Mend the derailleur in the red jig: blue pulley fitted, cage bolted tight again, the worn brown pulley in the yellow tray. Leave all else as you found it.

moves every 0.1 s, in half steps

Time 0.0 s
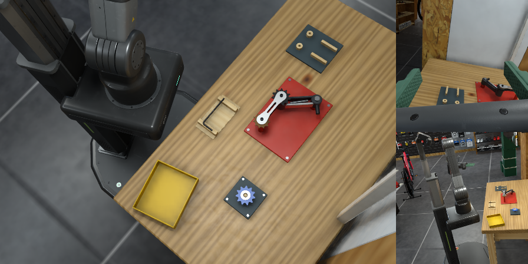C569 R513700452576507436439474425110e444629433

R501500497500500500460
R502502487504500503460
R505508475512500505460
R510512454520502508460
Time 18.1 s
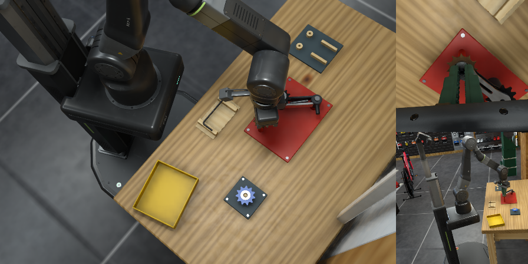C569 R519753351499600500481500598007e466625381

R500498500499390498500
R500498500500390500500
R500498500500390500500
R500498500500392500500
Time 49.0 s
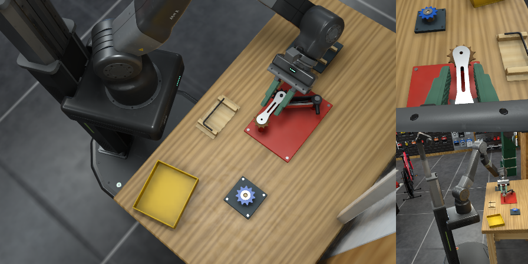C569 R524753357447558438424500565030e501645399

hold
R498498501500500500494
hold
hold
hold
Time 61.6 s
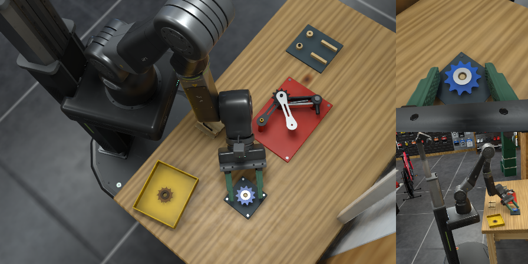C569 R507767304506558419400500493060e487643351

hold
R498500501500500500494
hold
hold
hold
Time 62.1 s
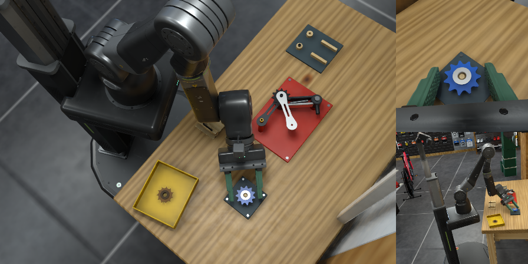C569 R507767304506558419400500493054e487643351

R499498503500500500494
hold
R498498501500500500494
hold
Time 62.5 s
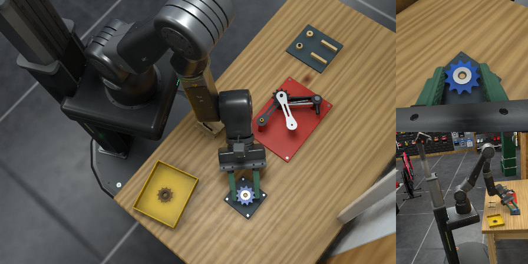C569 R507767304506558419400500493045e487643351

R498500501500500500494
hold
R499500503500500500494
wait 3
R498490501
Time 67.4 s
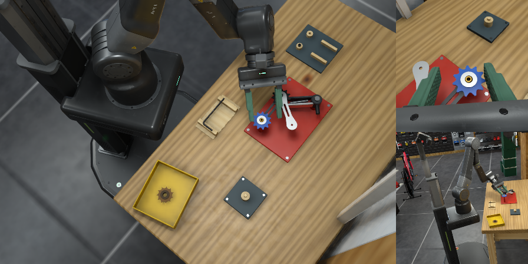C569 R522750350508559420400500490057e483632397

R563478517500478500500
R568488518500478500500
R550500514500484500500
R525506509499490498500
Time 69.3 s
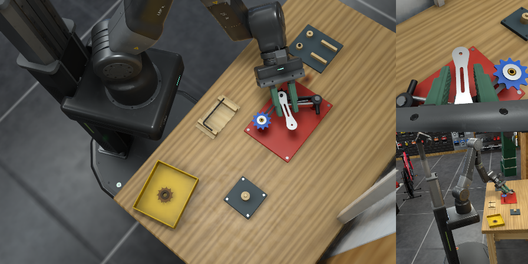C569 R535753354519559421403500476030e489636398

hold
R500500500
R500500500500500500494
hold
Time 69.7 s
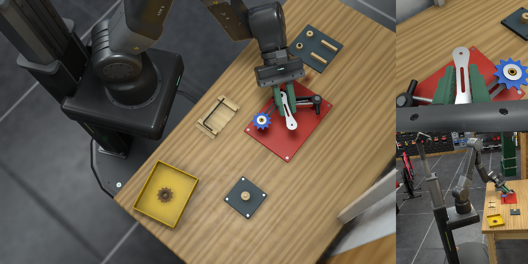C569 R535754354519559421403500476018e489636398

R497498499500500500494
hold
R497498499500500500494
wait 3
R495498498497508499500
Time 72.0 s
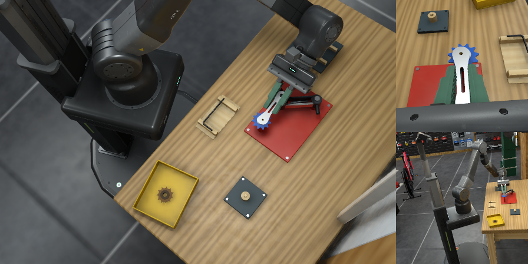C569 R524753356447557437423500564015e502646400

R497500499499504498500
R497498499
R497498499500500500500
R497498499500500500512
hold
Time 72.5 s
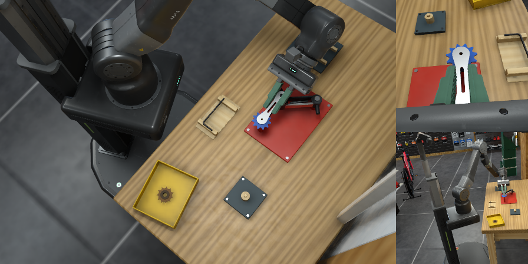C569 R524753356446557438424500565015e502646400

hold
hold
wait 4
R499500498
hold
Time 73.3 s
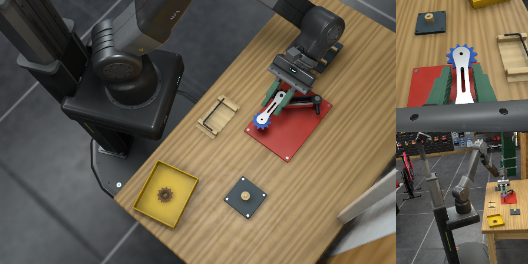C569 R524753356446557438424500565027e502646400

hold
hold
R497480499504498500500
R498464501511496499491
R506466520521492496500
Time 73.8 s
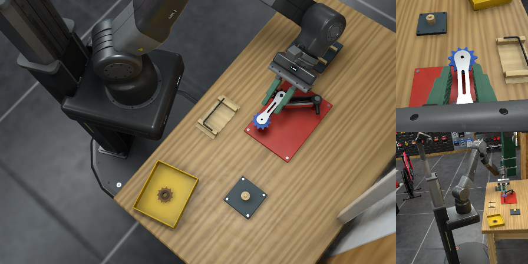C569 R524749356447559439423498564027e498643399

R517478541529488494500
R529488564531484495500
R535496581533484494500
R538500586532482492500
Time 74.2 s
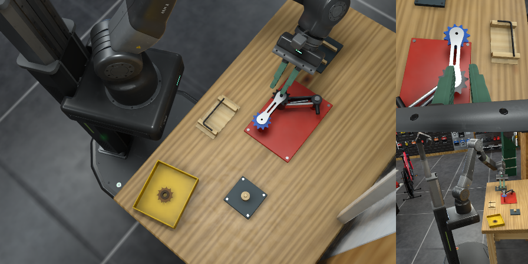C569 R530747370456574449417488554018e491638402

R536502583533482490500
R535502581533482490500
R535502581531480490500
R535502581530480489500
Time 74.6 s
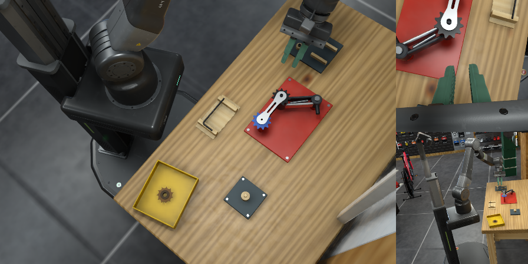C569 R539747388468587463409483537018e487636406

R535502581532480488500
R535502576531478486500
R534508573528478485500
R527524560527478483500
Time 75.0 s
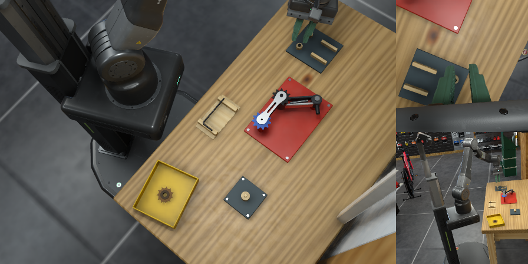C569 R547748405482596479403486518018e485635409

R518542543526476484500
R508558520526478484500
R501568506523480483500
R497560499516486487500
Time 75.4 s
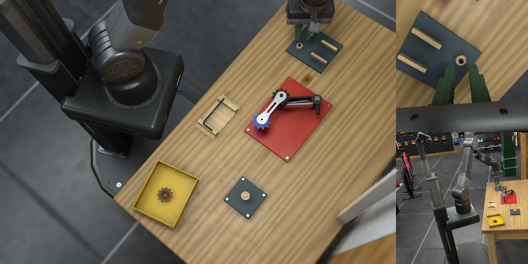C569 R550761412496600496400496499018e487636409

R497542499510490493500
R497522499504496495500
R496506497
hold
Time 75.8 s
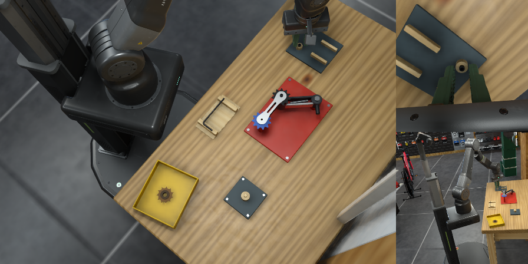C569 R549767412500600500400500495018e489638409

hold
R500504500
R498512501
R498514501
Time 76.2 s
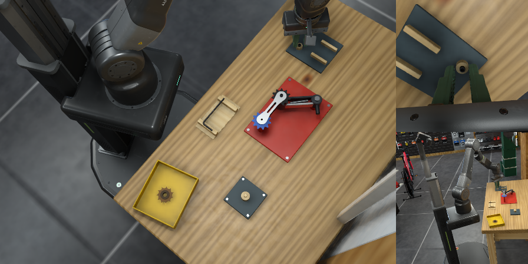C569 R550768412500600500400500495018e490639409

R497510499
R497506499
hold
hold
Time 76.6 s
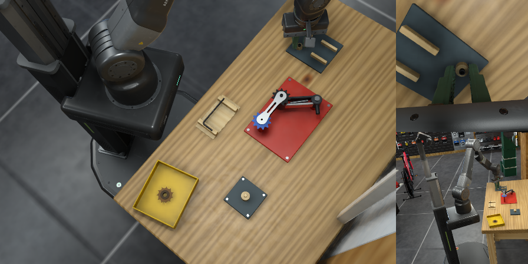C569 R550770412500600500400500495018e491639410

R499498498500500500482
hold
hold
R497498499
hold
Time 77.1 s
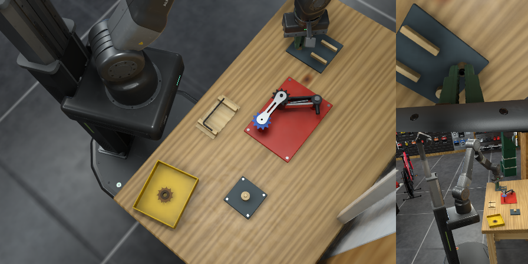C569 R550770412500600500400500495007e491639410

hold
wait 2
R497488499
R497478499
R497466499502498499500
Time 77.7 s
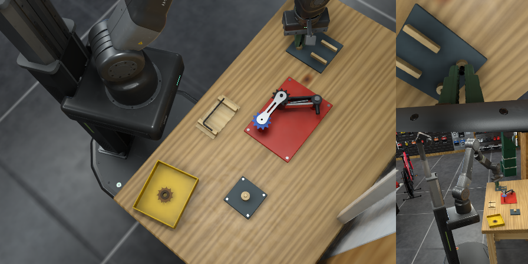C569 R549767412500600500400500495007e490638409

R499456498502494499500
R498432496500492500500
R494414492500490500500
R481418467500486500500
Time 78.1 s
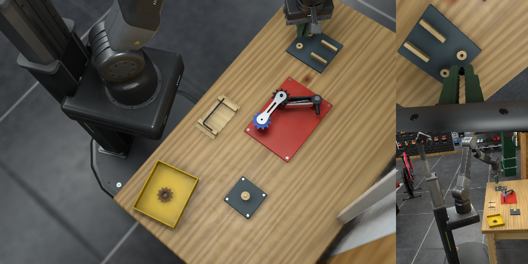C569 R549751410500600500401500488007e481632406

R468438438500484500500
R457466418500484500500
R452488408498486501500
R450498404498488501500
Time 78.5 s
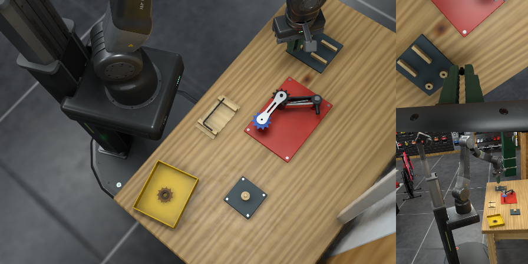C569 R540745392500600500403500477007e470627398

R449500403498488501500
R449500403498488501500
R452500403500488500500
R452500403500486500500
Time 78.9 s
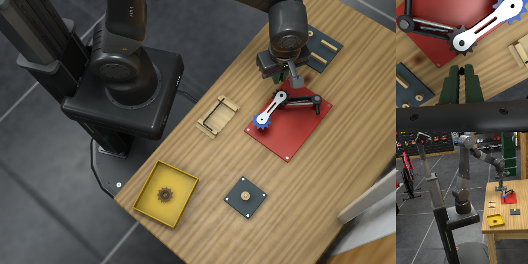C569 R529745371500600501405501468007e464624390

R452498403498486501500
R452502408498488501500
R456506417497490499500
R471516445497492499500
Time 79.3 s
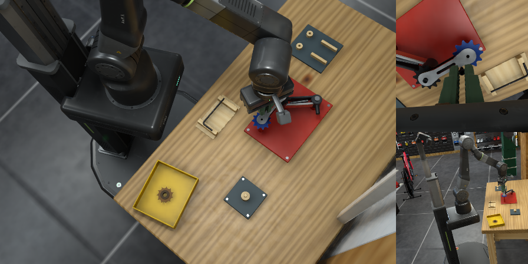C569 R519746352500600501409501459007e460623383

R487524475498494501500
R496518493
R499506498
hold
hold
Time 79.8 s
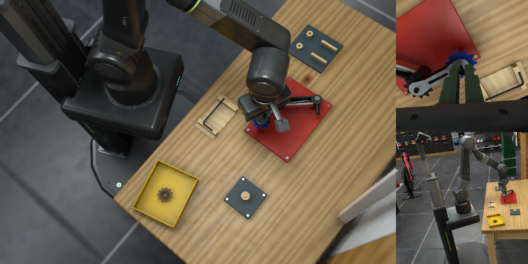C569 R519749350500600500409500458007e463624382

hold
hold
R501500502
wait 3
R496504502
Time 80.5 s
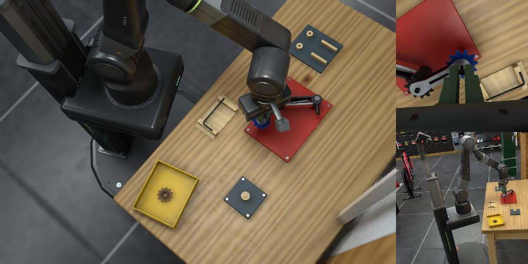C569 R519750350500600500409500458007e463624382

R497510504
R499510503
R498508501
R498508501
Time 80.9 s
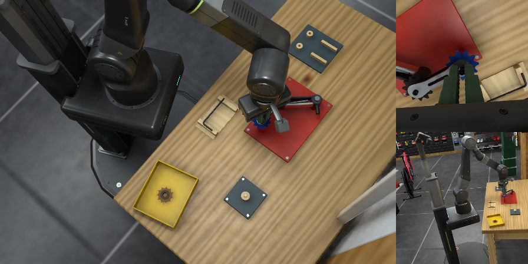C569 R519752351500600500409500458007e465625381

R498508501
R498506501
R498502501
hold
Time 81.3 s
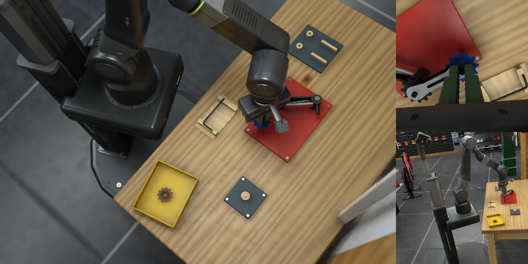C569 R519753351500600500409500458007e465625381

hold
R498502501500544500500
R498502501500588500500
R498502501500602500500
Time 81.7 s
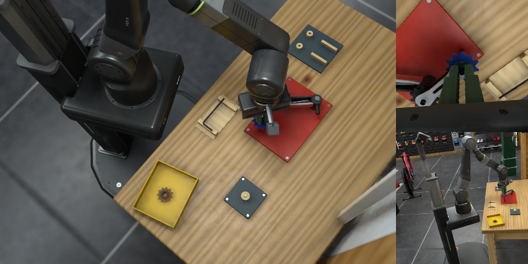C569 R519753351500600500401500489007e465625381

R498502501500604500500
R498502501500606500500
R498502501500606500500
R498502501500606500500
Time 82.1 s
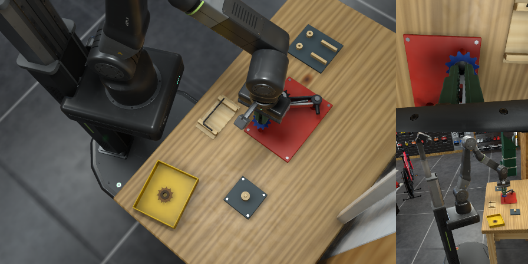C569 R519753351500600500422500563007e465625381

R498502501500606500500
R498502501502606499500
R498502501502606499500
R498502501500606500500
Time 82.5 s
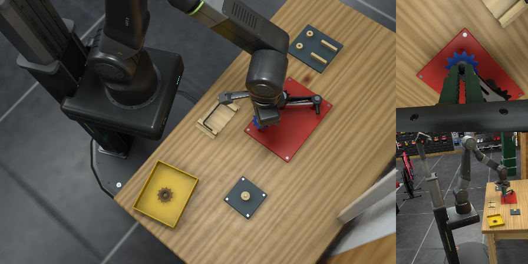C569 R519753351501600500491500600007e465625381

R498502501501606502500
R498502501501606502500
R498502501500606500500
R498502501500606500500
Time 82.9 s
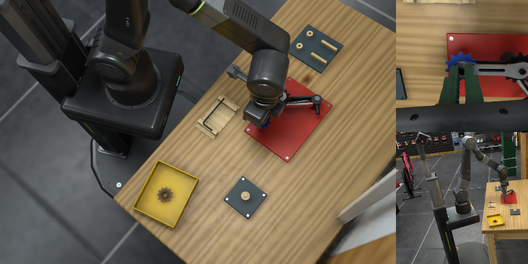C569 R519753351500600500565500576007e466625381

R498502501500606500500
R498502501500606500500
R498502501500606500500
R498502501500606500500
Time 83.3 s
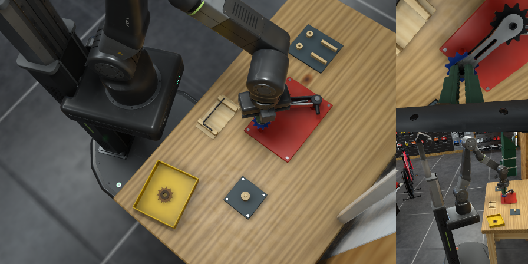C569 R519753351500600500600500507007e466625381

R498502501500606500500
R498502501500606500500
R498502501500606500500
R498502501500606500500
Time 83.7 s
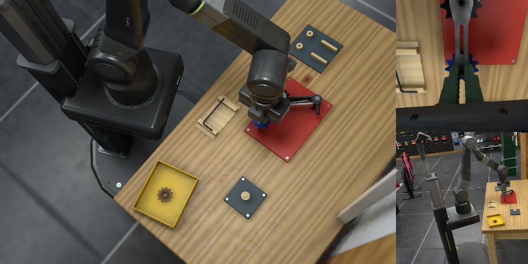C569 R519753351500600500575500433007e466625381

R498502501500606500500
R498502501500606500500
R498502501500600500510
R498502501500562500508
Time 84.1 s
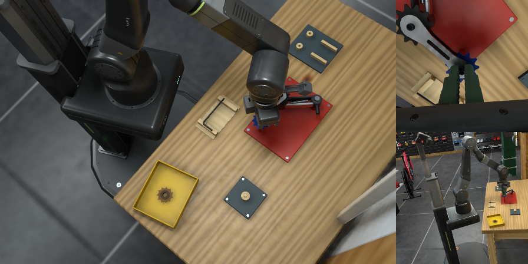C569 R519753351500600500506500400007e466625381

R498502501500522500500
hold
R500498500500494500500
R500498500500454500500
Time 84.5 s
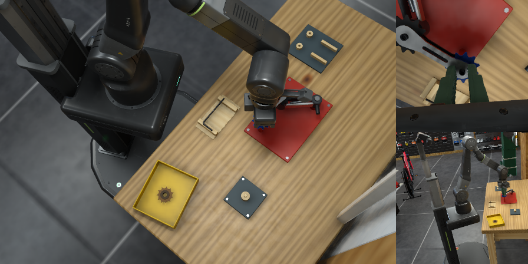C569 R519753351500600500498500400015e466625381

R498500501499412498500
R498500501499394498500
R497498499500390500500
R499498498500390500500
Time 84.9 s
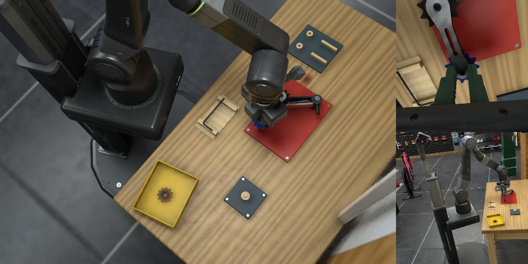C569 R519753351500600500566500425015e466625381

R500500500500392500500
R498500501500392500500
R498498501500390500500
R498498501500390500500
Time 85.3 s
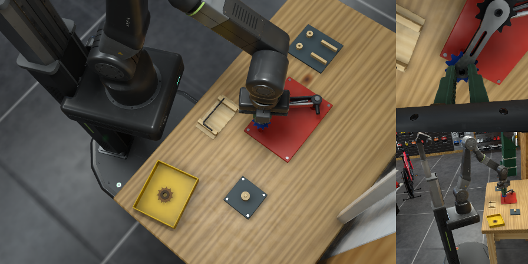C569 R519753351500600500600500499015e466625381

R498500501500390500500
R498500501500390500500
R500498500500390500500
R500498500500392500500
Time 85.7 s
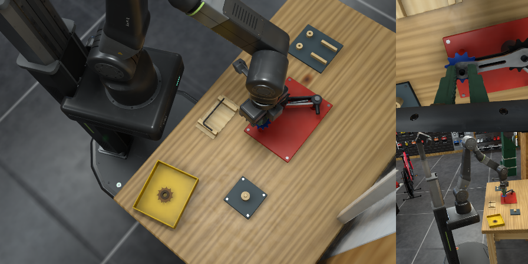C569 R519753351500600500568500574015e466625381

R497500499500392500500
R497500499500390500500
R498498501500390500500
R500498500500390500500
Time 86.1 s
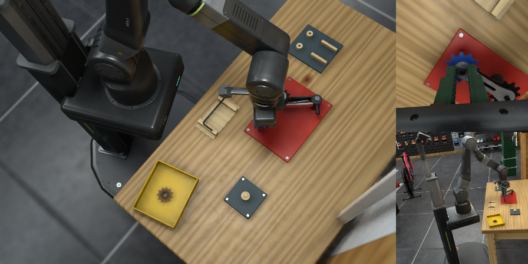C569 R519753351500600501491499600015e466625381

R500500500500390500500
R498500501500390500500
R498498501499390498500
R498498501499392498500
